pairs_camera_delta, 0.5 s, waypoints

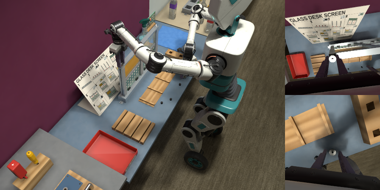R 316 -146 1884, 2 64 77, 86 -40 32, 50. L -130 -191 1521, 1 64 77, 49 -68 55, 29. Base. Camera 2108, -1 -64 -77

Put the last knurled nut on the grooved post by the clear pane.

R: position x=+0 y=+9 z=+10 rotation rx=+0.0 ry=-0.1 rz=+0.1 grip=-40 | L: position x=+0 y=+2 z=+2 rotation rx=+0.0 ry=+0.1 rz=-0.1 grip=-28 | base forward=+0 left=+0 turn_left=+0.0
